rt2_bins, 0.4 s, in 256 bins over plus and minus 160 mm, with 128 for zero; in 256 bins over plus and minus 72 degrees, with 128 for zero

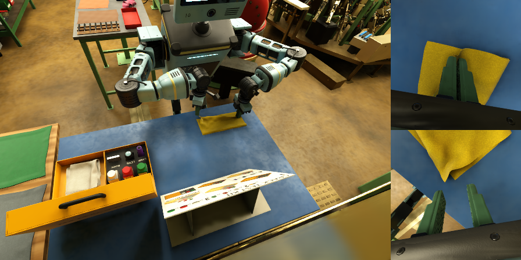R 378 -89 76, 1 1 -100, 86 -51 0, 31. L 428 139 20, 0 1 -100, 100 -1 0, 2. Base. Camera 1009 -371 812, -56 24 -80, 33 94 6

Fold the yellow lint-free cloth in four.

0 128 128 128 128 128 128 184 128 128 126 128 128 128 253 128 128 128
